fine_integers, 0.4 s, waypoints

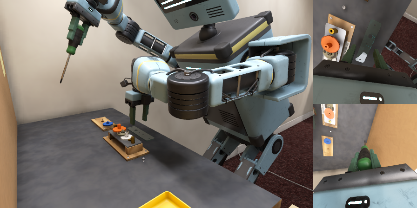R 614 -84 376, 40 12 -91, 69 61 39, 29. L 413 -62 65, 7 -12 -99, -95 -32 -3, 52. Base. Camera 658 641 322, -41 -88 -25, -91 42 -2
61408,-8398,37604,11884,25233,4170,2881,41331,-6184,6544,25052,-17928,1905,5224,0,0,0

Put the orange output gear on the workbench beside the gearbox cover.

61401,-8387,37640,11883,25227,4167,64,46155,-4268,10216,25968,-14459,4335,5224,-14,-11,0
